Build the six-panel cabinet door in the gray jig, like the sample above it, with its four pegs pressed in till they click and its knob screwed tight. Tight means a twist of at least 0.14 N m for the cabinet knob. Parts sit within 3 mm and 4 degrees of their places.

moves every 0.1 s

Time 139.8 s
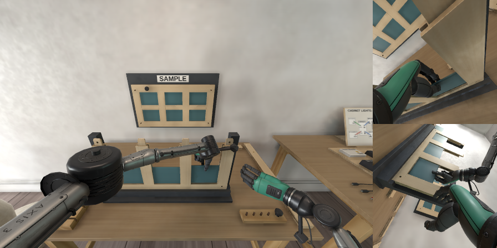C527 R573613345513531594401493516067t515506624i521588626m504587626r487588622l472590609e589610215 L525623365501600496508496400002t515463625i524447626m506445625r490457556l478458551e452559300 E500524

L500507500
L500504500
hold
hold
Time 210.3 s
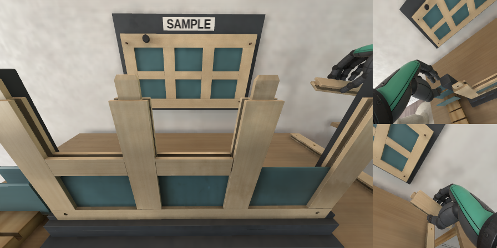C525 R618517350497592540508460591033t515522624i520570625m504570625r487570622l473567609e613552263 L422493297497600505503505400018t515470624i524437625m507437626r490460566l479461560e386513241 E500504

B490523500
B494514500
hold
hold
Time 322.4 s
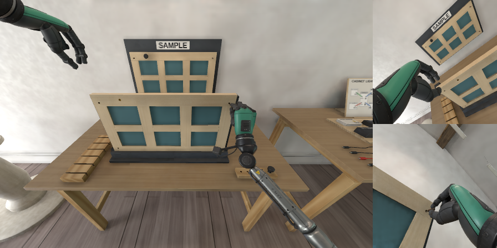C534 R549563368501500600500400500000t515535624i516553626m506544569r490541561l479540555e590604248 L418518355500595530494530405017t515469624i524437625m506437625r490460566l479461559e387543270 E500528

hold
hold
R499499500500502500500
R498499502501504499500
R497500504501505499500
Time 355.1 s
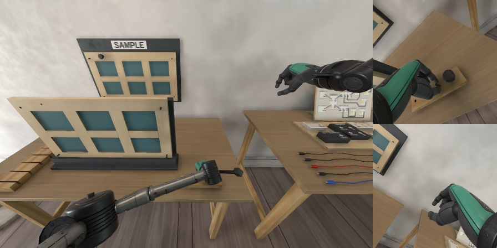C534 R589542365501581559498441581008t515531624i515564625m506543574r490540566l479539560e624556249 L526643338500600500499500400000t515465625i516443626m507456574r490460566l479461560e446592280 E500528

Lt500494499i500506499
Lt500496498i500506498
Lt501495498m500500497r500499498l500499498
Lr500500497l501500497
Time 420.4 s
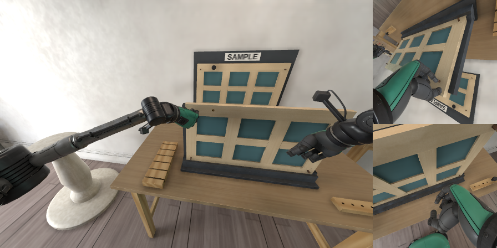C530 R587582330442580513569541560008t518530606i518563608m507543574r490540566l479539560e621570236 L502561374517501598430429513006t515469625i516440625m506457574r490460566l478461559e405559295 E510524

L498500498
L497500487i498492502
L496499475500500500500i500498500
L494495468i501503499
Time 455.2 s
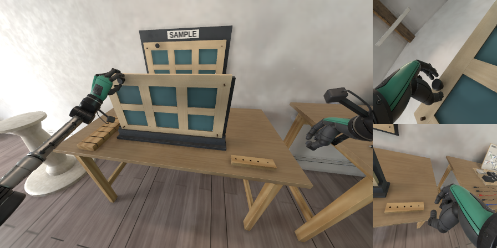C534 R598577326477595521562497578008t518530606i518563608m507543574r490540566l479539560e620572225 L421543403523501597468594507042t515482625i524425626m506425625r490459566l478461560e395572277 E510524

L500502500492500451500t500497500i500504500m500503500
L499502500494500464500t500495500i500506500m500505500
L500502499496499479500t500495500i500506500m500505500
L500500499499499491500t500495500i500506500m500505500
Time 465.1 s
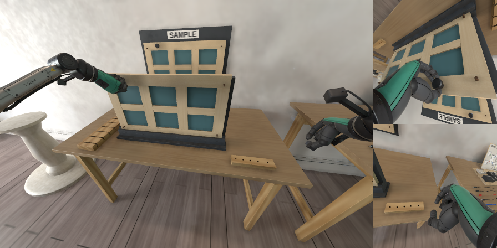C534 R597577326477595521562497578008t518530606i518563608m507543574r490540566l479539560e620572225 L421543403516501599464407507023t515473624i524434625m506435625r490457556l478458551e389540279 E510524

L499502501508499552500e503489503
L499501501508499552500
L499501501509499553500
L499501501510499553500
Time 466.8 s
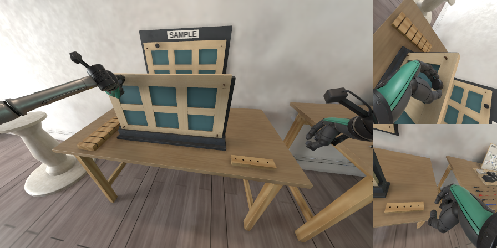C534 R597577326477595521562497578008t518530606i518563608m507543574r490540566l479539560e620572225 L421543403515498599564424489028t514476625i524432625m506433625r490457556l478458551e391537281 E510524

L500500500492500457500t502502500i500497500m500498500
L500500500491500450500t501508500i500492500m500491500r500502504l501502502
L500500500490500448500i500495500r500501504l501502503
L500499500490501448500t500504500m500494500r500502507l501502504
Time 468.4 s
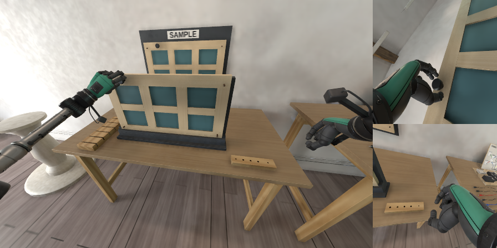C534 R598577326477595521562497578008t518530606i518563608m507543574r490540566l479539560e620572225 L421543403522502598428568514042t515482625i524425626m506425625r490460566l478461559e392562278 E510524

L501501500491500448500
L501502500491500448500
L500502500492500451500t500497500i500503500m500502500
L499502500494499464500t500494500i500506500m500504500
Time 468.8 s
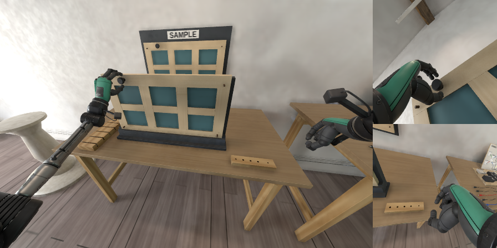C534 R598577326477595521562497578008t518530606i518563608m507543574r490540566l479539560e620572225 L421543403523499597501600501039t516481625i524427626m506426625r490460566l478461559e400580276 E510524

L500502499496499479500m500504501
L500501499498500490500t499495500i499506500m500504501
Lt499495500i499506500m500505500
Lt500495500i500506500m500506500
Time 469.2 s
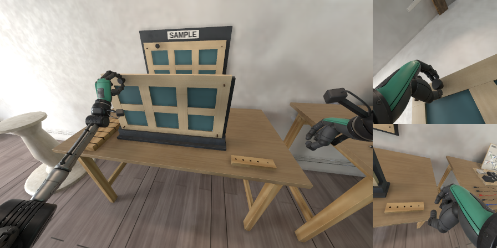C534 R598577326477595521562497578008t518530606i518563608m507543574r490540566l479539560e620572225 L420543403522499598515599498028t515475625i524433626m506432626r490460566l478461559e406586276 E510524

Lt500500499i500501500m500506500
L500500500501499502500t500501499m500506499
L501500500502499508500t500491498i499506498m500503498
L501500500503500516500t501478495i499512497m500507497r500500498l501500498
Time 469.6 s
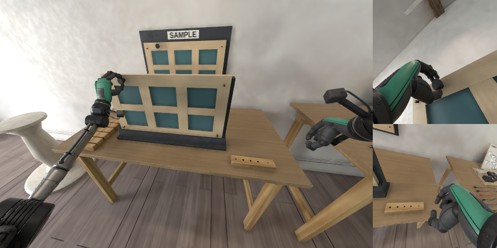C534 R598577326477595521562497578008t518530606i518563608m507543574r490540566l479539560e620572225 L420543403521498598506600500026t515475624i524434626m506435625r490460566l478461559e405585276 E510524

L502500500505500530500t502472492i498515496m499510496r500500497
L501499500507500542500m499511495l501499497
L500499500508500548500t503474491i498515495m499512495r500500497
L500499500508500549500t504470489i498517494m500513494r500500497l501500498
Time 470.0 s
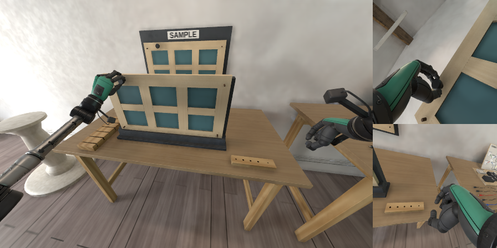C534 R598577326477595521562497578008t518530606i518563608m507543574r490540566l479539560e621572225 L421543403521500598446584511023t514473624i524435626m505435625r490460562l479460556e394570277 E510524

L500499500508500549500t504467488i497518494m500515494l500500498
L500500500508500548500t505466486i497519493m500515493r500500497l500500498
L500500500507500542500l500500498
L500500500505500535500r500499497l500499498
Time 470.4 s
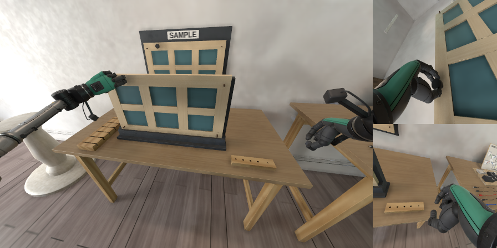C534 R598577326477595521562497578008t518530606i518563608m507543574r490540566l479539560e620572225 L421543404520502598407531518023t514473624i525435626m506435625r491460559l479460554e390556279 E510524

L500500500505500532500
L500500500505500532500
L500500500505500532500r499499498l500499498
L500500500505500531500
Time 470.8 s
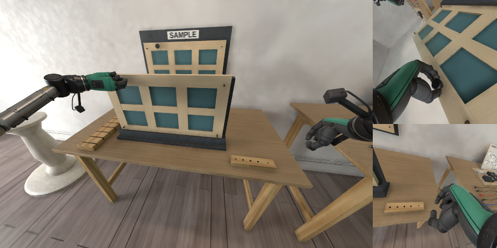C534 R597577326477595521562497578008t518530606i518563608m507543574r490540566l479539560e620572225 L421543403519503598403482519023t514473624i525435626m506435625r490458557l478459552e389549279 E510524

L500501500505500531500
L500500500505499532500
L500500500505499532500
L500500500505500531500
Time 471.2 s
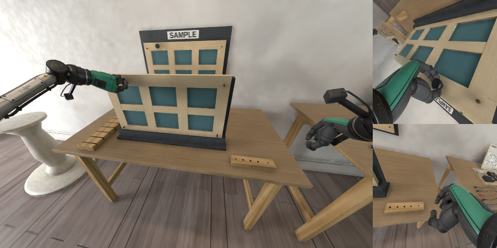C534 R597577326477595521562497578008t518530606i518563608m507543574r490540566l479539560e620572225 L421543403516503599423438515023t514473624i525435626m506435625r490458556l478458551e389544279 E510524

L500501500505500531500t507466486r500499500
L500501500505500532500
L500501500505499532500
L499501501505499531500
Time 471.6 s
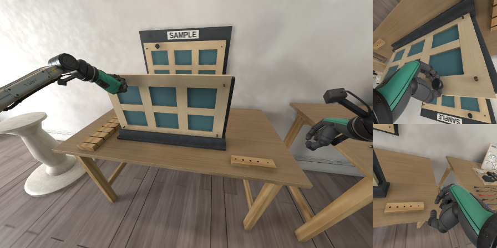C534 R597577326477595521562497578008t518530606i518563608m507543574r490540566l479539560e620572225 L421543403515502599461408508023t515473624i525435626m506435625r490458556l478458551e389540279 E510524

L499501501505500531500e501491500
L499501500505500532500
L499501500505499532500
L499501500505499531500
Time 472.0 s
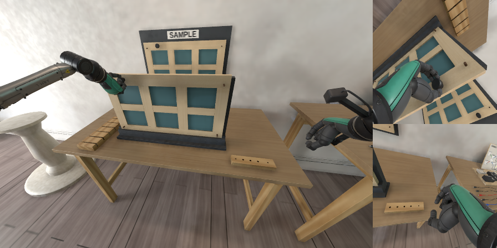C534 R597577326477595521562497578008t518530606i518563608m507543574r490540566l479539560e620572225 L421543403514500599508400499023t515473624i525435626m506435625r490458556l478458551e390537280 E510524

L499500500505499531500
L499500500505499531500
L499500501505500532500
L499500500505500532500
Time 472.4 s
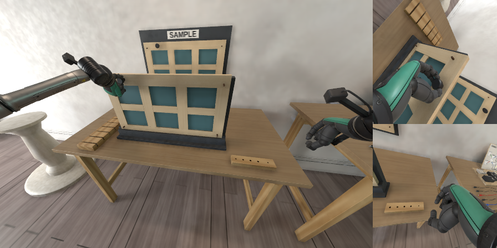C534 R597577326477595521562497578008t518530606i518563608m507543574r490540566l479539560e620572225 L421543403515499599553416491023t516473624i525435626m506435625r490458556l478458551e391536281 E510524

L499500500506499531500
L500500500506499529500e503498503
L500500500503499518500
hold
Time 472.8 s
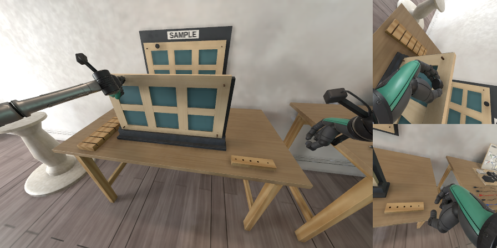C534 R598577326477595521562497578008t518530606i518563608m507543574r490540566l479539560e620572225 L421543403515498599578439487023t516473624i525435626m506435625r490458556l478458551e392536282 E510524

L499500500500500501500
hold
hold
L499499499499499497500t504474491i497515495m499511496
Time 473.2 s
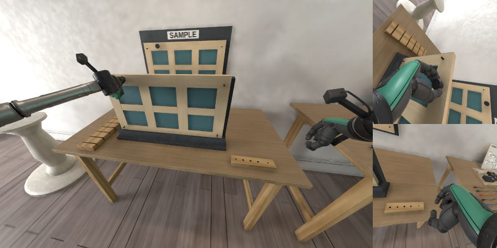C534 R597577326477595521562497578008t518530606i518563608m507543574r490540566l479539560e620572225 L421543404515498599578438487023t516473624i525435626m506435625r490458556l478458551e392536282 E510524

L498499499499500494500t501491498i499505499m500504499
L498499499498500491500t500501500i500499500m500499500
L499499500497500485500t501501500i500499500
L499499500495500471500t501501500i500498500m500498500
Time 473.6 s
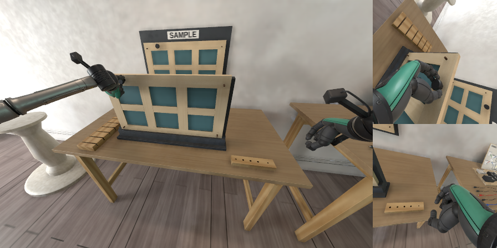C534 R597577326477595521562497578008t518530606i518563608m507543574r490540566l479539560e620572225 L421543403514498599568428489027t514476625i525434626m506433625r490458556l478458551e391536282 E510524

L500500500492500457500t502501500i500497500m500498500
L500500499491500450500t502504500i500494500m500494500r500501501l500501501
L500499499491501448500t501507500i499492500m500492500r500503503l501503503
L500499500491501448500t500506500m500494500r500502506l501502505
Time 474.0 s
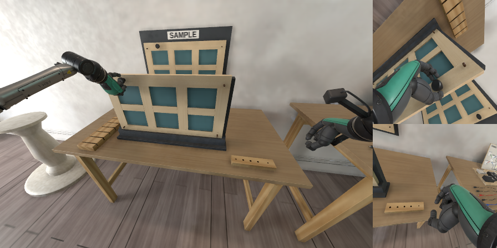C534 R598577326477595521562497578008t518530606i518563608m507543574r490540566l479539560e620572225 L420543403514502599495400502040t516482625i525426626m506426625r490460558l479461553e390537280 E510524

L500499500491501448500t499502500
L501499500491501448500r500500503e498507499
L500498500492501449500r500500502l500500502
L500498500492500449500r500500502
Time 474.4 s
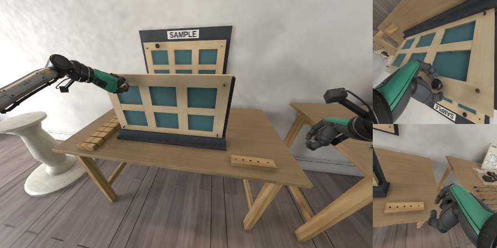C534 R597577326477595521562497578008t518530606i518563608m507543574r490540566l479539560e620572225 L421543403515504599434426513043t515482625i524424626m506425625r490460562l479461556e389541279 E510524

L500500500492501448500r500500502l500500502
L500500500492501448500r500500502l500500502
L500500500492501448500r500500502
L500499500492500448500r500500502l500500501
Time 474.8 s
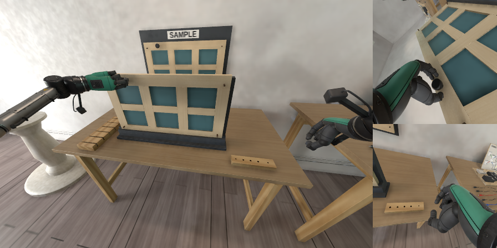C534 R598577326477595521562497578008t518530606i518563608m507543574r490540566l479539560e620572225 L421543403519504598402506519043t515482625i524424626m506425625r490460565l478461559e389549279 E510524

L500500500492500449500
L500500500492500449500
L500501500492500448500
L500501500492500448500
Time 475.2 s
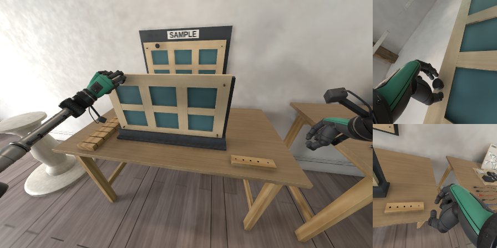C534 R598577326477595521562497578008t518530606i518563608m507543574r490540566l479539560e620572225 L420543403521502598435575513043t515482625i524424626m506425625r490460566l478461559e391562278 E510524

L501501501492500448500e513538495
L501501501491500448500
L501502500491500451500t500496500i500504500m500503500
L500502499494500464500t500494500i500506500m500505500
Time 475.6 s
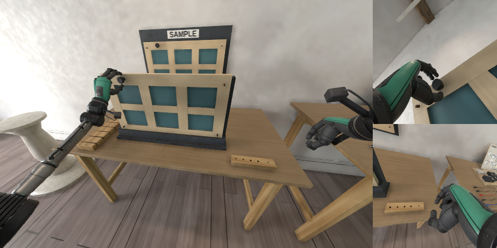C534 R597577326477595521562497578008t518530606i518563608m507543574r490540566l479539560e620572225 L420543403522499597502600500039t515480625i524427626m506426625r490460566l478461559e399579275 E510524

L500502499497499479500i500506500m500505500
L500500499499499491500t500495500i500507500m500505500
Lt500495500i500507500m500505500
Lt500495500i499507500m500505500
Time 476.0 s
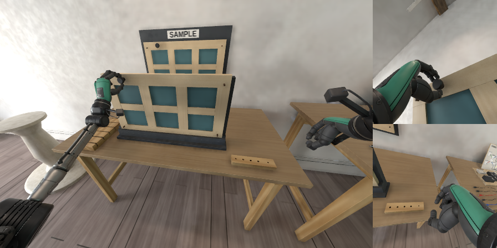C534 R597577326477595521562497578008t518530606i518563608m507543574r490540566l479539560e620572225 L420543403521498598514599498027t515475625i525433626m506433625r490460566l478461559e404585275 E510524

L501500500t500500499i499501499m500505500
L501500500500500501500i499501499m500505500
L502501501501500507500t500490498i499508498m500503499
L502501501503500515500t502477495i499514497m500507497r500500497l501500498
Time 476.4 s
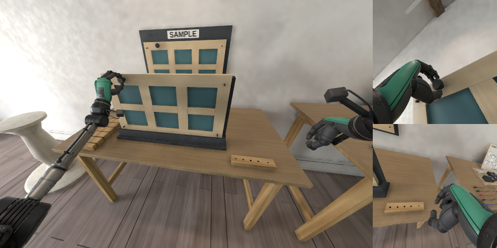C534 R597577326477595521562497578008t518530606i518563608m507543574r490540566l479539560e620572225 L420543403521498598507600500025t515475624i524433626m506435626r490460566l478461559e403584276 E510524

L502501501504500523500t503468489i498520494m499513493
L502500501505501530500t504465486i497522492m499516492r500500497l501499497
L501500501506501533500r500500497
L501500500506500533500r500500497l501500498
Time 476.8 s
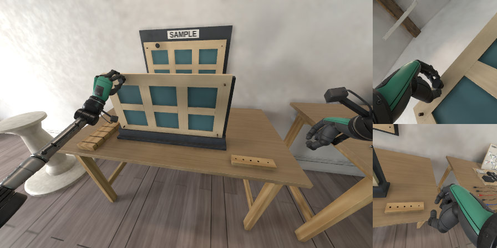C534 R598577326477595521562497578008t518530606i518563608m507543574r490540566l479539560e621572225 L421543403522499598463593509022t514472624i526435626m505436625r490460562l479460556e395572277 E510524

L501500500505500533500r500500497l500500498
L501500501505500533500
L501501501505500533500t506466487r500499497l500500498
L501501500505500533500
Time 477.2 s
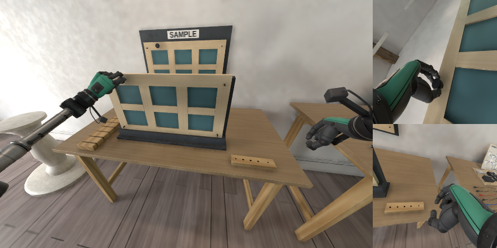C534 R598577326477595521562497578008t518530606i518563608m507543574r490540566l479539560e621572225 L421543403521502598424563515022t513472624i526435626m505436625r490460559l479460553e391562278 E510524

L501501501505500533500t507466486r500499498l500499498
L501501501506500533500
L501501501506500533500t508466486r499499498
L501501501505500532500
